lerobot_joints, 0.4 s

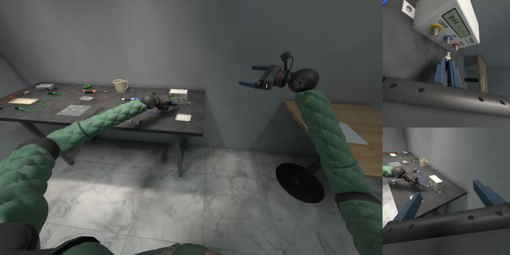R joints 39 40 -16 119 -106 53 -26, 789 -191 310, 63 77 -14, 76 -56 34, 110. L joints 55 51 -61 100 -112 30 54, 918 212 45, 67 -60 -44, -14 -69 72, 7. Torso joints 563. Camera 145 10 529, 74 8 -67, 11 -99 0
{"right_j1.pos": 38.6, "right_j2.pos": 39.8, "right_j3.pos": -15.5, "right_j4.pos": 119.4, "right_j5.pos": -105.8, "right_j6.pos": 52.5, "right_j7.pos": -26.3, "right_grip.pos": 100, "left_j1.pos": 55.1, "left_j2.pos": 51.5, "left_j3.pos": -60.7, "left_j4.pos": 100.0, "left_j5.pos": -112.0, "left_j6.pos": 30.1, "left_j7.pos": 54.2, "left_grip.pos": 6, "t1.pos": 562.8}

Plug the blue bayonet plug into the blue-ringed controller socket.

{"right_j1.pos": 38.7, "right_j2.pos": 39.8, "right_j3.pos": -15.5, "right_j4.pos": 119.4, "right_j5.pos": -105.8, "right_j6.pos": 52.6, "right_j7.pos": -26.3, "right_grip.pos": 100, "left_j1.pos": 52.9, "left_j2.pos": 50.0, "left_j3.pos": -57.7, "left_j4.pos": 101.3, "left_j5.pos": -124.2, "left_j6.pos": 32.9, "left_j7.pos": 72.1, "left_grip.pos": 0, "t1.pos": 561.7}
